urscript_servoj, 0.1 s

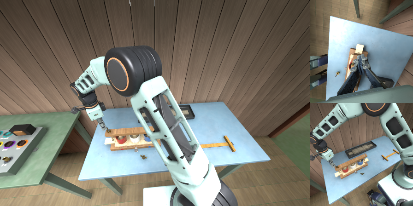R joints -36 38 14 86 -10 58 -66, 415 400 174, -1 -1 -100, 88 48 -1, 0. Torso joints 375. Base. Camera 3 129 718, 74 -6 -67, -8 -100 0
servoj([-0.6361, 0.6625, 0.2466, 1.4969, -0.1782, 1.0127, -1.1476])
rq_move(255)
set_torso([0.375])
set_base([0.000, 0.000, 0.0000])

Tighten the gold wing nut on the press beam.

servoj([-0.5972, 0.6471, 0.2399, 1.5238, -0.1709, 0.9907, -1.1615])
rq_move(254)
set_base([0.000, 0.000, -0.0002])
